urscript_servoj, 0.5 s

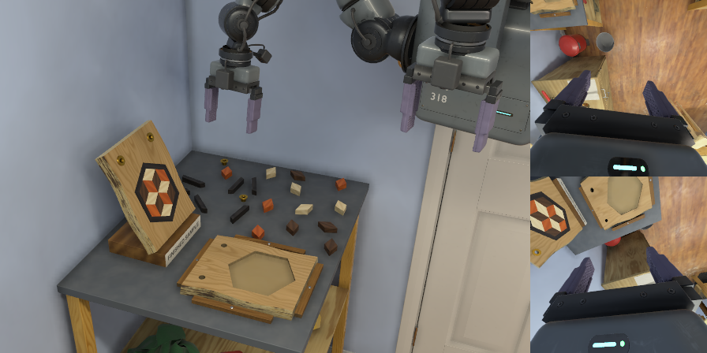R joints 3 140 -8 128 -45 30 137, 374 -418 1294, 15 2 -99, -5 100 1, 94. L joints 147 -5 -139 65 -77 72 142, 530 72 1472, 0 0 -100, 0 100 0, 94. Torso joints 745. Base. Camera 1312 289 1839, -72 -48 -50, -56 83 2
servoj([0.0588, 2.4371, -0.1380, 2.2341, -0.7853, 0.5194, 2.3869]) # right
rq_move(0) # right
servoj([2.5610, -0.0852, -2.4308, 1.1374, -1.3380, 1.2535, 2.4704]) # left
rq_move(0) # left
set_torso([0.745])
set_base([0.000, 0.000, 0.0000])

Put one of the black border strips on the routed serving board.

servoj([0.2398, 2.3519, -0.5832, 2.2342, -0.6906, 0.3297, 2.0372]) # right
servoj([2.5624, -0.0882, -2.4351, 1.1353, -1.3379, 1.2579, 2.4681]) # left
set_base([0.000, 0.000, -0.0002])
